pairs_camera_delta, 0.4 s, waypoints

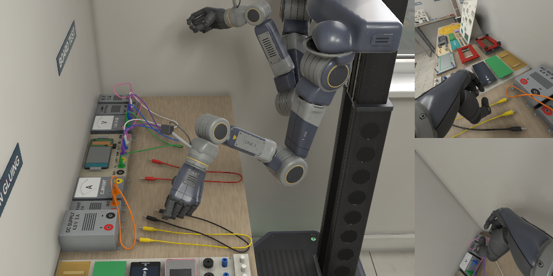R -63 -356 1755, -88 47 4, -24 -53 81, 10, tips 18 29 107, 18 65 108, 7 43 74, -10 40 66, -21 39 59. L -103 183 1348, -44 72 54, 9 -56 82, 6, tips 17 -32 106, 18 -62 108, 6 -44 74, -10 -40 66, -22 -39 59. Base. Camera 999, 1 -84 -55

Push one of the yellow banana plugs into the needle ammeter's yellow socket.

R: position x=+0 y=+0 z=+0 thumb thumb_x=+0 thumb_y=+0 thumb_z=+0 index index_x=+0 index_y=+0 index_z=+0 middle middle_x=+0 middle_y=+0 middle_z=+0 little little_x=+0 little_y=+0 little_z=-1 | L: position x=+0 y=+41 z=+25 rotation rx=+0.8 ry=-4.8 rz=+7.4 grip=+1 thumb thumb_x=+1 thumb_y=+1 thumb_z=+1 index index_x=+0 index_y=+0 index_z=+0 middle middle_x=+0 middle_y=+0 middle_z=+0 ring ring_x=+0 ring_y=+0 ring_z=+0 little little_x=+0 little_y=+0 little_z=+1 | base forward=+0 left=+0 turn_left=+0.0
